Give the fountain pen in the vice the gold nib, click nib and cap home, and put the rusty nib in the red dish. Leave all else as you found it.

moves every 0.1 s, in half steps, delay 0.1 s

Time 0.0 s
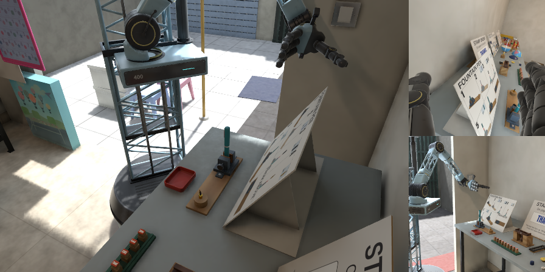C535 R581578464486513402401489513152t500408676i530590678m500590678r470590678e520482559

hold
Ri500503499r500503499
Ri500513494r500513494
Ri500520490r500520490
Ri500528483r500528483
Ri500522485r500522485
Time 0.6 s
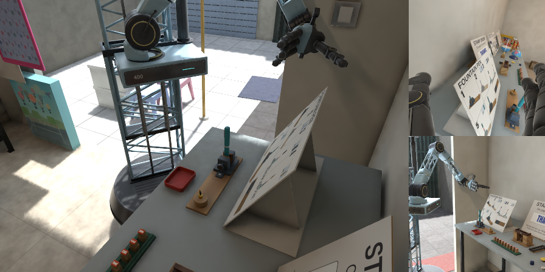C535 R581578464486513402401489513152t500408676i530610669m500590678r470610669e520482559

Ri500512491r500512491
Ri500506494r500506494
hold
hold
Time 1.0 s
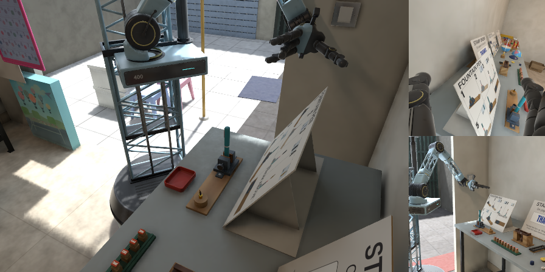C535 R581578464486513402401489513152t500407676i530621660m500590678r470621660e520482559

R488504493504498500500t500504500m500497500
R470512481512496503500t500507500m500493500
R448520467520494506500t500510500m500490500
R432528457525492509500t500511500m500490500
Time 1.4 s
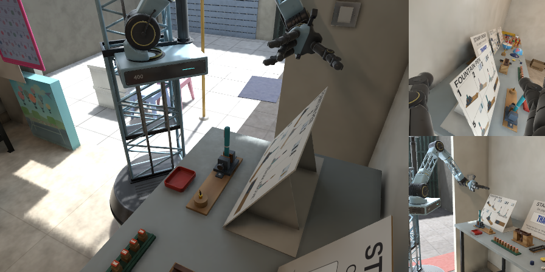C535 R576580460488520403401486509145t500414676i530619662m500583679r470619662e516477555

R423534454530490509500t500510499m500490499
R417536452533490507500t500508499m500490499
R412536452536490506500t500506499m500489499e428450452
R413536454538490507500t500506500m500489500e427454454
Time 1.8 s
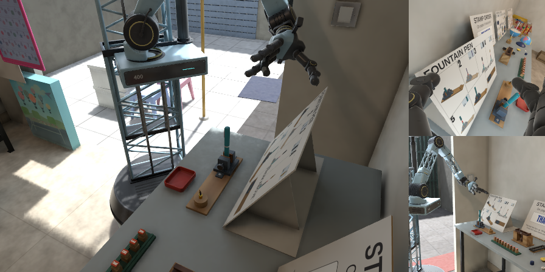C535 R559588450493540409402479498122t500425676i530619662m500570678r470619662e504468545

R412538459538488507500t500507500m500489500
R413536462536488506500t500508500m500489500
R414534464537488505500t500508500m500489500
R418534469537488505500t500509500m500489500
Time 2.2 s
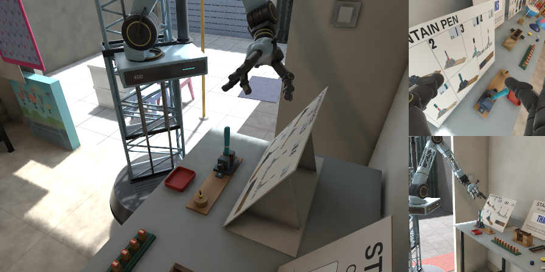C535 R541597442498562422404476484101t500432676i530619662m500556678r470619662e489460535

R421532471538488503500t500509500m500488500
R423532475537486502500t500509500m500488500
R434526482533486500500t500509500m500488500
R448520488527488498500t500509500m500488500
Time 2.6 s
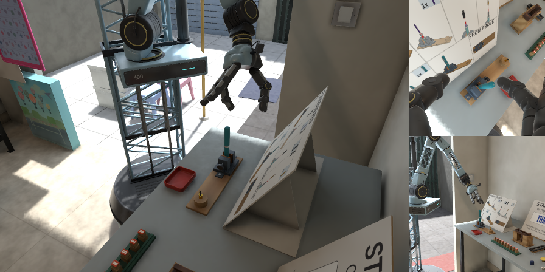C535 R526604437504580439407480469077t500442676i530619662m500542678r470619662e477456527

R459518490524490499500t500509500m500488500
R465516495520490498500t500510500m500488500
R473512495515492498500t500511500m500496500e478496482
R479508499513492499500t500511500m500496500e482498487
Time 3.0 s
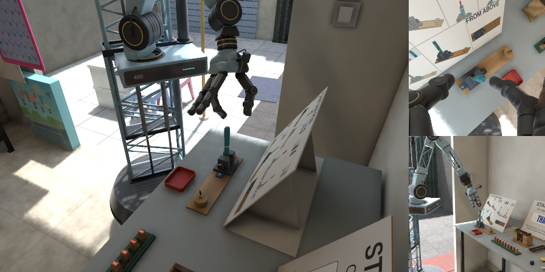C535 R519607436508587452410486460054t500452676i530619662m500530678r470619662e470454523

R484508499510494499500t500512500m500497500e478498482
R484508499510494499500t500512500e474498477
R484508499511494498500t500512500e473498476
R488506500509492496500t500506498i500504496m500489497r500504496
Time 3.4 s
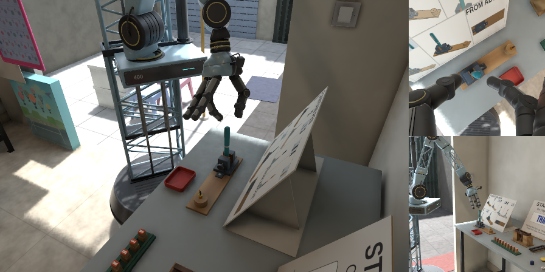C535 R515609436511590459411490455038t500466676i530619662m500527678r470619662e466454519

R490506501509492496500t500501500i500506495m500500501r500506495
Rt500502500m500501501
Rt500505499i500505496m500496499r500505496
Rt500513496i500498501m500482493r500498501
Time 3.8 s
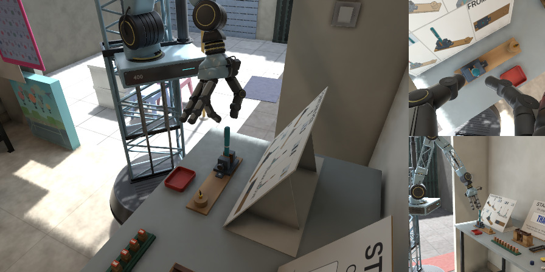C535 R514610436514592463413494451032t500469676i530624658m500524678r470624658e462454516

Rt500501500i500501499m500502500r500501499
R498502499t500499501
R500514496
R503530492
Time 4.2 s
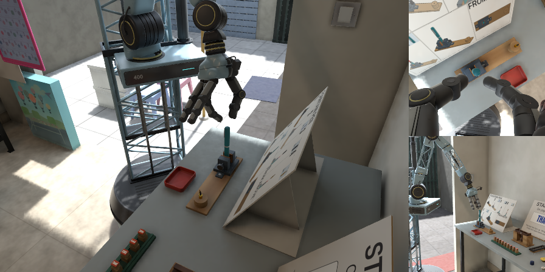C535 R514611436514592463413494451029t500472675i530624657m500524677r470624657e463454515

R503540488
R503542488
R502534489
R503524492
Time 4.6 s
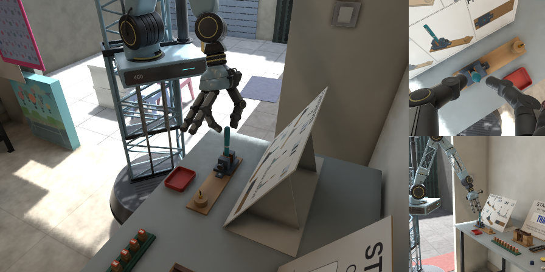C535 R515619433514592463413494451031t500472675i530625657m500526678r470625657e472458510

R500510496
hold
hold
R500500500
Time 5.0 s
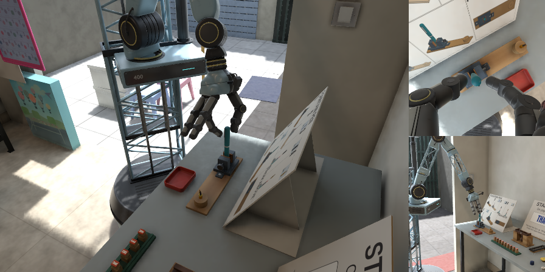C535 R515621433514592463413494451031t500472675i530625657m500526678r470625657e474458509

Rt500501500m500499500
Rt500504500m500496500
hold
Rt500504500m500496500
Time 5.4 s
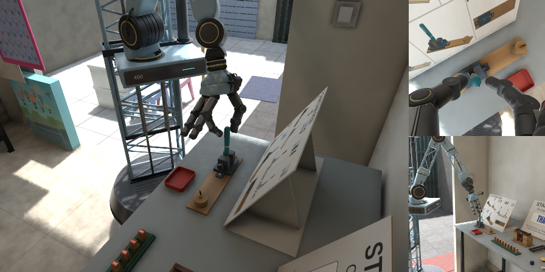C535 R515621433514592463413494451026t500474675i530625657m500523678r470625657e474459509

Rt500504500m500496500
Rt500504500m500496500
Rt500504500m500496500
Rt500504500m500496500
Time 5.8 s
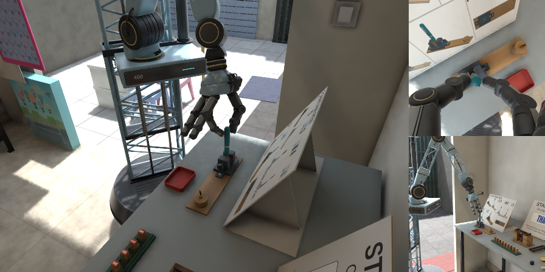C535 R515621433514592463413494451017t500478675i530625657m500519678r470625657e474459509

Rt500499500m500496500
Rm500496500
Rt500505498i500498502m500493497r500498502
Rt500513496i500495505m500485493r500495505
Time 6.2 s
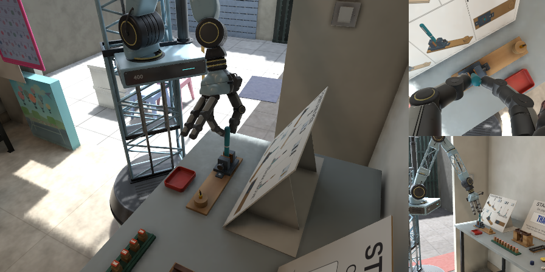C535 R515621433514592463413494451014t500478676i530625657m500515678r470625657e474458509

Rt500519493i500493506m500478489r500493506
Ri500492507r500492507
Ri500492506m500477490r500492506
Ri500492506r500492506
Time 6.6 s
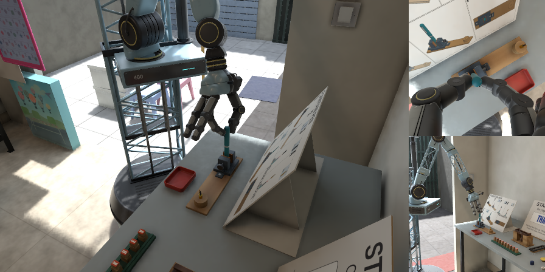C535 R515621433514592463413494451011t500481675i530616665m500515677r470616664e474458509

R498498499i500492506r500492506
R498496499i500492505m500477489r500492505
R498494499
R500494500i500498501r500498501
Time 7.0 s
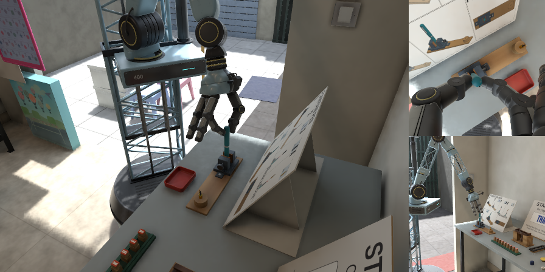C535 R515620432514592463413494451011t500481675i530606671m500515677r470606671e473458509

R502492501i500496502r500496502
Ri500495503r500495503
hold
Ri500496502r500496502
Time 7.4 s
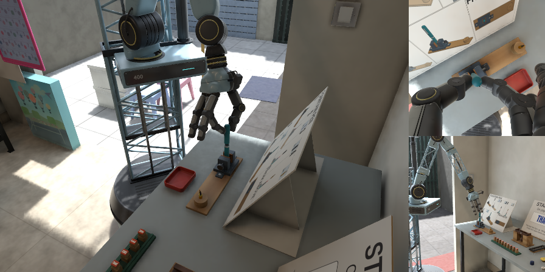C535 R515619433514592463413494451011t500481675i530602674m500515677r470602674e472458509

R500500500
R500498500
R500484500i500498501r500498501
R500466500
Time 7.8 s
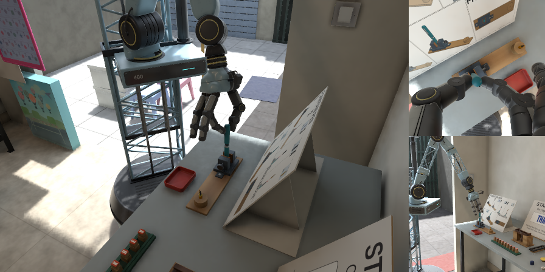C535 R515618433514592463413494451011t500481675i530599675m500515677r470599675e471457510

R497446501
R498434499
R498438492
R496452481
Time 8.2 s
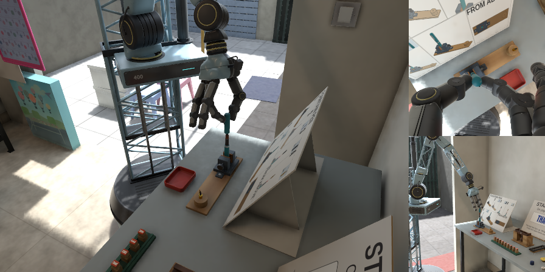C535 R515606432514592463413493451011t500481675i530598675m500515677r470598675e458453515

R491476459e490500494
R486496437
R479518418
R473532407
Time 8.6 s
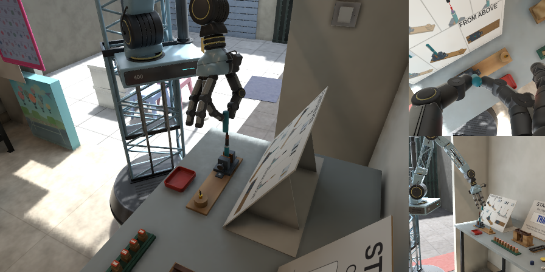C535 R512604420514592463413494451011t500481675i530598675m500515677r470598675e458455509

R473544405
R474550406
R473556407
R474558410e491544402
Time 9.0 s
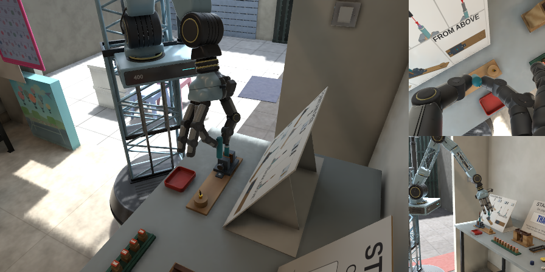C535 R507614400514592464413494451011t500481675i530598675m500515677r470598675e459462489

R476564414e481550398
R477568417e478556401
R480574423e483560407
R483576433
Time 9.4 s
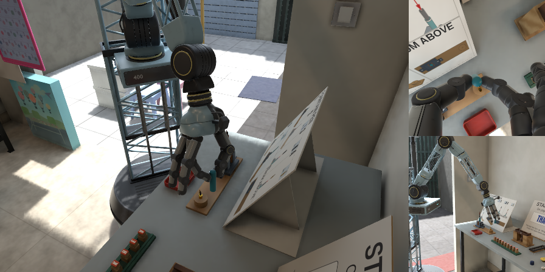C535 R502628383513592464413493451011t500481675i530598675m500515677r470598675e455474468

R487576454
R493572474
R499558490
R501544498
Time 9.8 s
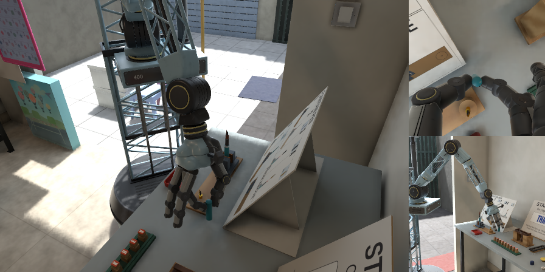C535 R500643375514592464413494451011t500481675i530598675m500515677r470598675e459484457

R499524502
R499508502
hold
hold
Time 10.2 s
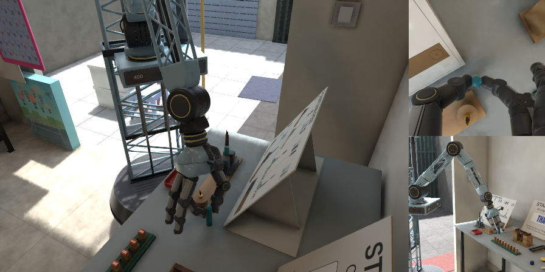C535 R500645375514592463413494451010t500481675i530598675m500515677r470598675e462485456

R500500500
hold
hold
hold
R500500500
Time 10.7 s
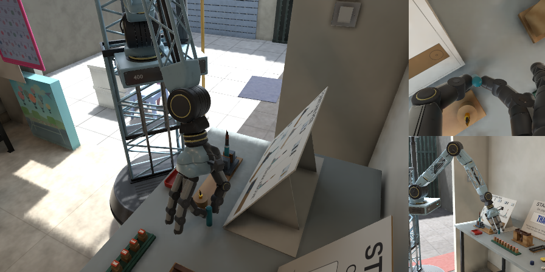C535 R500645375514592463413493451010t500481675i530598675m500515677r470598675e462485456

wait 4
R500502500t500509497m500487495
R499504502t500501500m500499500
R499504502498500499500t500499500m500501500
hold
Rt500499500
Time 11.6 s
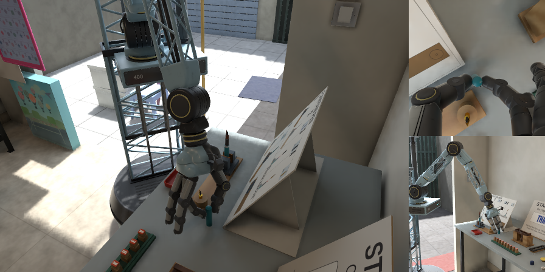C535 R500646376514592462413493451014t500480675i530598675m500517678r470598675e463485457

Rt500499500m500500499
R500500500t500495500m500504500
Rt500492500i500513492m500509500r500513492
Rt500492500i500516490m500508501r500520488
